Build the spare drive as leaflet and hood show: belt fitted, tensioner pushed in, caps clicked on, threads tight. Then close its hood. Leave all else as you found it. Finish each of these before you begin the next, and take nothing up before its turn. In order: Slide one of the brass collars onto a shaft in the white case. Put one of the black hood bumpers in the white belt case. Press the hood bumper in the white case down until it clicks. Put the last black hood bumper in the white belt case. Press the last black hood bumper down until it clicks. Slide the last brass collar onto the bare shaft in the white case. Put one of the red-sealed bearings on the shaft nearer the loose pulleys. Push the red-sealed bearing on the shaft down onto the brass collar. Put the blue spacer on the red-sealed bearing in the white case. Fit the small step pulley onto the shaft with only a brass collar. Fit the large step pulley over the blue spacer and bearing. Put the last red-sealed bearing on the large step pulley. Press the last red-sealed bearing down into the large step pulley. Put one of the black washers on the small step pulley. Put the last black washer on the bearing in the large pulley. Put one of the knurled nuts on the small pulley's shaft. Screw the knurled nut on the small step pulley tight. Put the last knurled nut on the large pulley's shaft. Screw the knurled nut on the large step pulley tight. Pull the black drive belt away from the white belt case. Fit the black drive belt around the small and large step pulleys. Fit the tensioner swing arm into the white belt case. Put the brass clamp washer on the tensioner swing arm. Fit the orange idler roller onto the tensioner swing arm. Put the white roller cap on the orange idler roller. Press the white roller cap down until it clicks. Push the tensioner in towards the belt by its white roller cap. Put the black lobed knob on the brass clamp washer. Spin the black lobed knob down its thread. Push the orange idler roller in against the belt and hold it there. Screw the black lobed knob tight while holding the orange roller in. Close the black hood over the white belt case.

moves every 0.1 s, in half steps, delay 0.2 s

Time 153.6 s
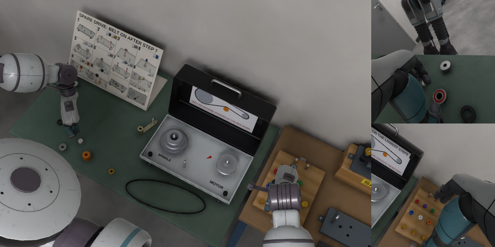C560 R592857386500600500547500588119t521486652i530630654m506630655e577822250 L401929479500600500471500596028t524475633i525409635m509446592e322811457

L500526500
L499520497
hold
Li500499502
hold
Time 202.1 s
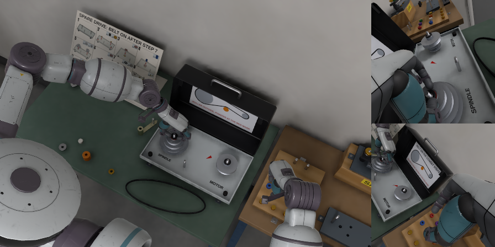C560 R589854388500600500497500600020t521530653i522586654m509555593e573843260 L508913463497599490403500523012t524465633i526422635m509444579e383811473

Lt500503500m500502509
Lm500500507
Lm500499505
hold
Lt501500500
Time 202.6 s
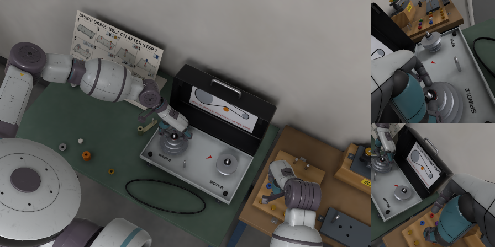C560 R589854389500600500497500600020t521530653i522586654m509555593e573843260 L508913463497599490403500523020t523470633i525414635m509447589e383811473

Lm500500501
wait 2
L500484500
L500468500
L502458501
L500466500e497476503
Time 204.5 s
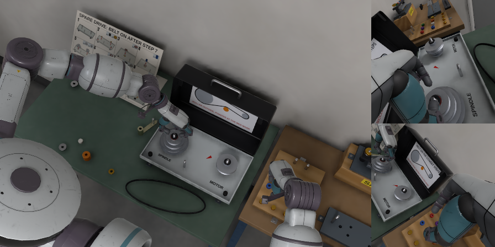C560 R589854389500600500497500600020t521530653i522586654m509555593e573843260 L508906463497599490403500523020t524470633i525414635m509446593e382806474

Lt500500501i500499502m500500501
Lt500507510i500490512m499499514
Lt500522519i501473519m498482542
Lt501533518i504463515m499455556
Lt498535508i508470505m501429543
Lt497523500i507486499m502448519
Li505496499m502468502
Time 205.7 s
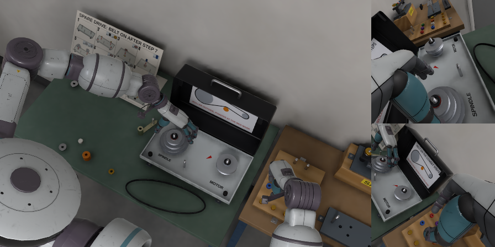C560 R589854389500600500497500600020t521530653i522586654m509555593e573843260 L508906463497599490403500523119t522514652i534371654m509370654e382806474

L473476523
L449460544t500492502i500502501m500503501
L425462562t500489502i500506501m500507501e428484496
L410476571499502502500t500487501i500509500m500510500e422490494
L407484578501502503500t500488500i500510500m500511500e424498490
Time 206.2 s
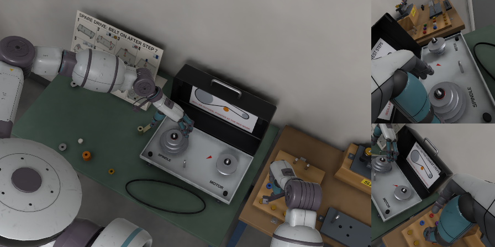C560 R589854389500600500497500600020t521530653i522586654m509555593e573843260 L501900469498599490403500523118t522510653i534372654m509371655e376805474

L407490578501502503500t500490500i500509500m500511500e429506488
L409494579501502503500t499490500i500510500m500511500e434506488
L408496577499504502500t500490500i500511500m500511500e441506486
L408504577500504500500t500489500i500511500m500511500e447510487
L409502579502504501500t500490500i500510500m500511500e452506486
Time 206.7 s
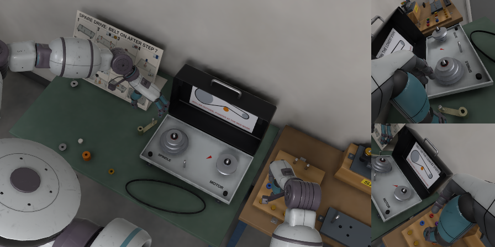C560 R589854389500600500497500600020t521530653i522586654m509555593e573843260 L480897486497600491403499525086t522493654i534387655m509387655e357804471

L408510577502504501500t500491500i500511500m500511500e460510488
L408514577504506502500t500492500i500511500m500511500e464512487
L408514577504506502500t500501500i500501500m500501500e469512487
L404520571502508501500t500503500i500501500m500501500e475514487
L403524568503508499500t500500499i500503500m500503500e479514489
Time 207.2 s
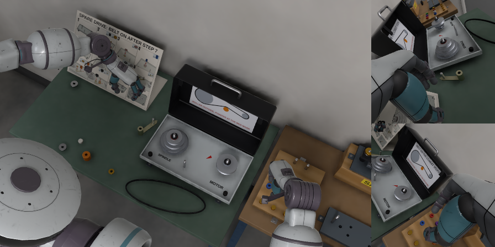C560 R589854389500600500497500600020t521530653i522586654m509555593e573843260 L455899508497600493404499529052t522478654i534406655m509406655e344807468

L403520568504508500500t500496500e480512490
L402524565504508500500t500495500e486514492
L400526563504510500500t500496500i500502500e492516494
L400522565504510500500t499500500i500501500e495516496
L399522562504512500500t500499500e501518498
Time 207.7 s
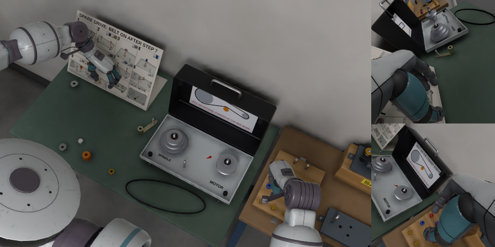C560 R589854388500600500497500600020t521530653i522586654m509555593e573842260 L430905525498600495407500536048t522476653i534408655m509409655e339811465

L398526559504512500500e508520501
L403526557505512498500e516520502
L417526550504510500500e526520504
L437526537503508499500e528522505
L467516521
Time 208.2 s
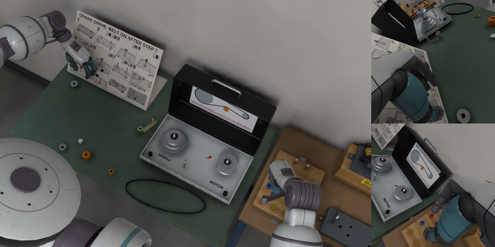C560 R589854389500600500497500600020t521530653i522586654m509555593e573843260 L405910541500600499411501545046t521475653i534409655m509409655e339816465

L491506507
L502498501501500503500
hold
hold
L498514490
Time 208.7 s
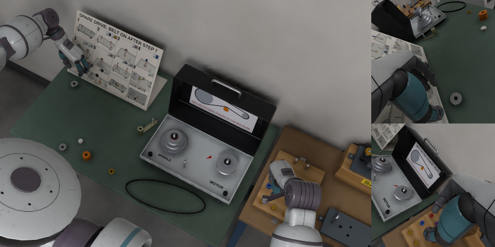C560 R589854389500600500497500600020t521530653i522586654m509555593e573842260 L399913545501600500412500548046t521475653i534409655m509409655e343819465

L493532480
L487552469
L485560463
L487558469
L492546482e498516495
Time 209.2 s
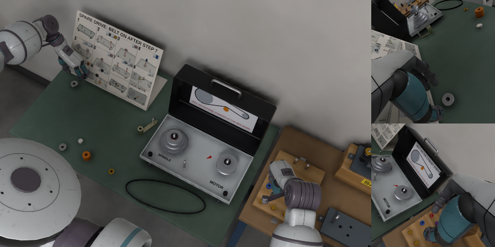C560 R589854389500600500497500600020t521530653i522586654m509555593e573843260 L397920541500600500412500548046t521475653i534409655m509409655e341821464

L500534494
L501530498
L501522498
hold
Lt500498500i500503500m500503500
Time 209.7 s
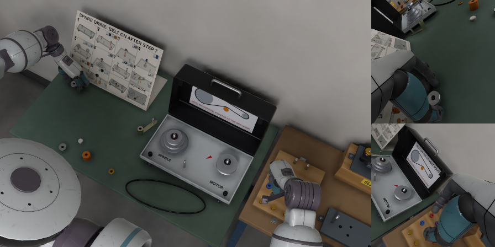C560 R589854388500600500497500600020t521530653i522586654m509555593e573842260 L396930537500600500412500548046t522475653i534409655m509409655e340826462

Lt500495500i500505500m500505500
Lm500505500
Lt500494500i500506500m500505500
Lt500494500i500506500m500505500
Lt500494500i500506500m500505500
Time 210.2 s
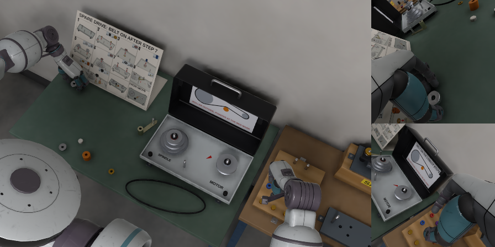C560 R589854388500600500497500600020t521530653i522586654m509555593e573843260 L396930537500600500412500547041t521475654i534412655m509414655e340826462

Lt500493500i500507500m500505500
Lt500493500i500507500m500505500
Lt500492499i500508499m500505500
Lt500492499i500509499m500505500
L500510500t500496499i500507499m500500499
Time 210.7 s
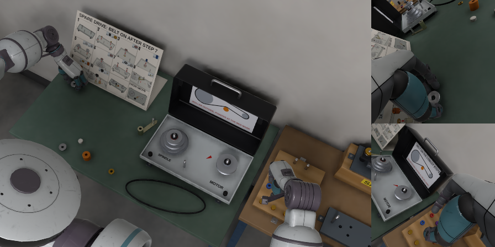C560 R589854388500600500497500600020t521530653i522586654m509555593e573843260 L396930537500600500412500547030t521470654i534419656m509421655e340826462

Li500503500
Lt501491498i499502499m500504498
Lt501484497i499504499m500508498
Lt502478494i498507497m500510497
Lt502479495
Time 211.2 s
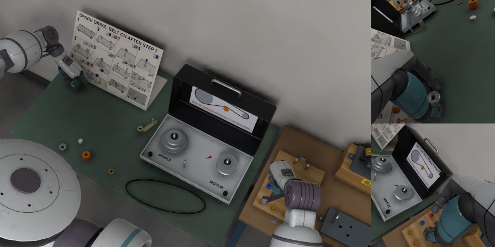C560 R589854388500600500497500600020t521530653i522586654m509555593e573843260 L395930537500600500412500548025t521469654i534425655m509423654e340826462

Lt502479495i498508498m499509497
Li499508498
hold
hold
L503496499
L507480494
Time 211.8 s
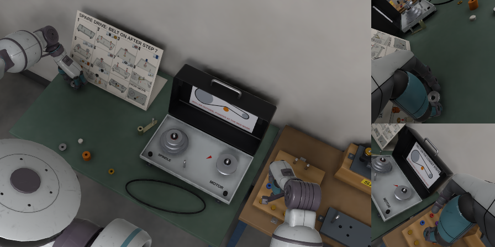C560 R589854388500600500497500600020t521530653i522586654m509555593e573843260 L395930537500600500412499548023t521468654i534426655m508424655e340826462

L525464480501496498500
L548452463503494499500e454460490
L569454442502492501500e454458490
L582456432500492500500e461462490
L589466426500490500500e469472491
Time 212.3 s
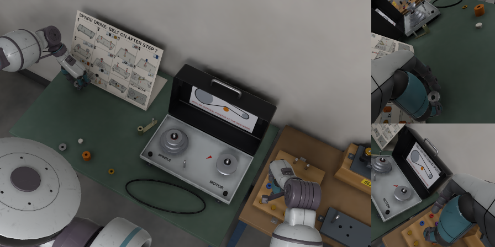C560 R589854389500600500497500600020t521530653i522586654m509555593e574842260 L400924534500600501411499546022t521467653i534426655m508423655e334821461

L593468428501490498500e478476495
L594468431503490499500e488478497
L593474428501490498500e498482504
L594470431501490498500e506480507
L594474431500490500500e515482511
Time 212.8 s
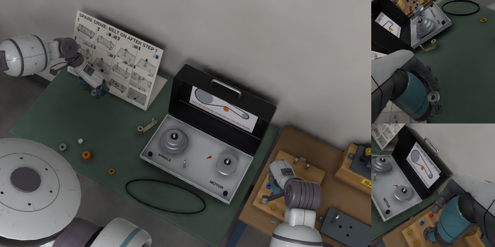C560 R589854389500600500497500600020t521530653i522586654m509555593e574842260 L424914514498600503407497537022t521467653i534426655m508423655e327813459

L595472433500488500500e522482514
L597474434501486498500e530480517
L598476435501486498500e537480522
L600474435501486498500e547478524
L601474438500486500500e556478527
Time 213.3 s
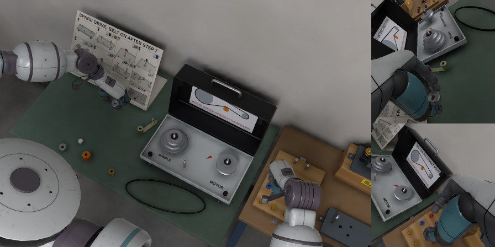C560 R589854389500600500497500600020t521530653i522586654m509555593e573842260 L448907497498600504404497527022t521467653i534426655m508423655e331808462

L602472443500484500500e565474527
L604478443500484500500e573474528
L605478444501482498500e578476526
L607478445499482497500e583480524
L605482446498480499500e587488521
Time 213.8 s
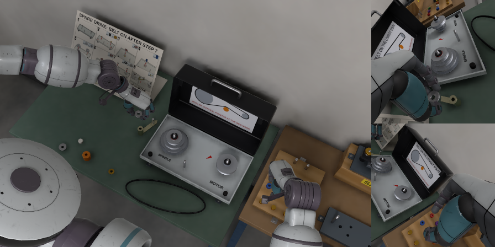C560 R589854389500600500497500600020t521530653i522586654m509555593e574842260 L474901482497600504401496514022t521467653i534426655m508423655e346801469

L606482449498480499500e588496517
L607484447499478497500e590506511
L608486447499478497500
L607488447501478498500
L607492447501476498500t500480495i498508497m500510496
